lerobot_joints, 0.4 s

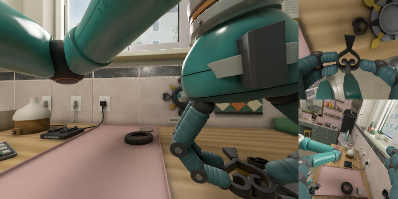R joints 84 62 17 94 130 -85 56, 427 -204 1333, 5 100 -7, 95 -2 32, 126, tips 0 -75 146, 12 74 147, -12 74 147. L joints 108 27 -62 128 -102 97 18, 307 -78 920, 17 -21 -96, -25 -96 16, 33, tips 0 27 130, 12 -23 131, -12 -24 131. Torso joints 402. Base. Head 6 0. Camera 188 10 1002, 99 11 0, 11 -99 0
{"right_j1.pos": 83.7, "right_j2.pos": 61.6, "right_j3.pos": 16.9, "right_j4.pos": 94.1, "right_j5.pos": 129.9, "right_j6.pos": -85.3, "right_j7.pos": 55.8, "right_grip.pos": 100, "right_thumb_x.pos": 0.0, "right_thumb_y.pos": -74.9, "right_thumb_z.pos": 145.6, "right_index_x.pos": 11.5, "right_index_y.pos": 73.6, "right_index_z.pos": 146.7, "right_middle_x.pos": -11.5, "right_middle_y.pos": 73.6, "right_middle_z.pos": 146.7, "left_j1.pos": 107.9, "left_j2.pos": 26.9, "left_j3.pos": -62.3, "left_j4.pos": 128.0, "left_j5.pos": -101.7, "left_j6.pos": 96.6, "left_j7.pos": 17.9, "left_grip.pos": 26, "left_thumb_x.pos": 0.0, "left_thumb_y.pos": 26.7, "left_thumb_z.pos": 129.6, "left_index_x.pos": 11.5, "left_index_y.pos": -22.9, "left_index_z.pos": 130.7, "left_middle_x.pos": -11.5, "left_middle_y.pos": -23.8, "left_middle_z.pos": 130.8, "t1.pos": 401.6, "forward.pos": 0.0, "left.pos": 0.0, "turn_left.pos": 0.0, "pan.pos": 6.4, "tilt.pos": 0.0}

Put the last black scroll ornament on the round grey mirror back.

{"right_j1.pos": 83.7, "right_j2.pos": 61.6, "right_j3.pos": 16.9, "right_j4.pos": 94.1, "right_j5.pos": 129.9, "right_j6.pos": -85.2, "right_j7.pos": 55.8, "right_grip.pos": 100, "right_thumb_x.pos": 0.0, "right_thumb_y.pos": -74.9, "right_thumb_z.pos": 145.6, "right_index_x.pos": 11.5, "right_index_y.pos": 73.6, "right_index_z.pos": 146.8, "right_middle_x.pos": -11.5, "right_middle_y.pos": 73.6, "right_middle_z.pos": 146.8, "left_j1.pos": 114.2, "left_j2.pos": 7.0, "left_j3.pos": -64.7, "left_j4.pos": 98.6, "left_j5.pos": -95.1, "left_j6.pos": 98.2, "left_j7.pos": 21.3, "left_grip.pos": 14, "left_thumb_x.pos": 0.0, "left_thumb_y.pos": 21.6, "left_thumb_z.pos": 127.5, "left_index_x.pos": 11.5, "left_index_y.pos": -19.2, "left_index_z.pos": 129.4, "left_middle_x.pos": -11.5, "left_middle_y.pos": -19.1, "left_middle_z.pos": 129.4, "t1.pos": 401.6, "forward.pos": 0.0, "left.pos": -0.3, "turn_left.pos": 0.0, "pan.pos": 6.4, "tilt.pos": 0.0}
